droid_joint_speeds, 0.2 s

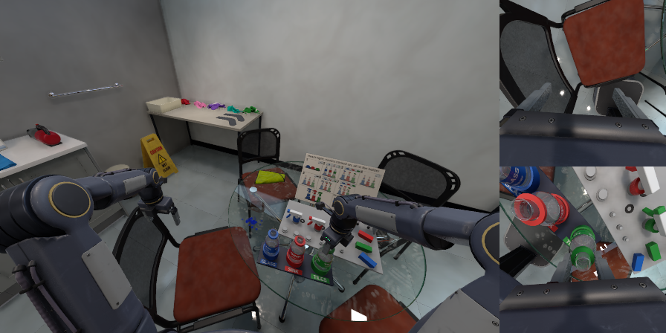R joints 1 23 1 107 -26 53 -26, 431 -237 158, 0 0 -100, 68 -73 0, 39. L joints 18 22 -6 90 -18 61 -16, 445 421 182, 0 0 -100, 0 -100 0, 110. Torso joints 478. Base. Camera 60 12 759, 81 11 -57, 13 -99 0

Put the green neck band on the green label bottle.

[0.01, -0.01, 0.00, -0.01, 0.00, 0.02, -0.01, 0.55, 0.00, 0.00, 0.00, 0.00, 0.00, 0.00, 0.00, 0.00, 0.000, 0.000, 0.000, 0.00]
